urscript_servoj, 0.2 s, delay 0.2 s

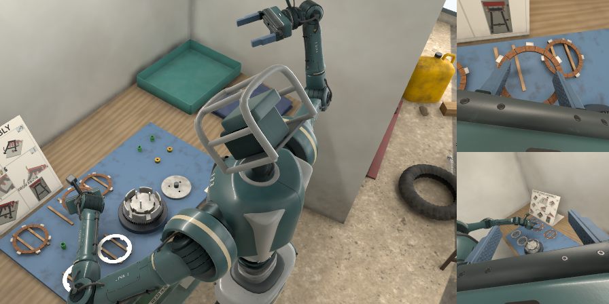R joints 35 74 36 102 -49 90 -11, 316 -371 1458, 56 80 -21, 82 -58 -3, 110. L joints 44 38 -61 95 31 -47 -146, 588 129 941, 68 -31 -66, -41 -91 0, 70. Torso joints 491. Base. Camera -285 737 2233, 34 -61 -72, -82 -56 9
servoj([0.6041, 1.2993, 0.6304, 1.7747, -0.8577, 1.5675, -0.1933]) # right
rq_move(0) # right
servoj([0.7666, 0.6608, -1.0647, 1.6651, 0.5355, -0.8223, -2.5503]) # left
rq_move(93) # left
set_torso([0.491])
set_base([0.000, 0.000, 0.0000])

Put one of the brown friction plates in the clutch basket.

servoj([0.6046, 1.3004, 0.6297, 1.7742, -0.8573, 1.5673, -0.1933]) # right
servoj([0.7599, 0.7130, -1.0778, 1.9831, 0.5583, -0.9705, -2.5454]) # left
rq_move(86) # left
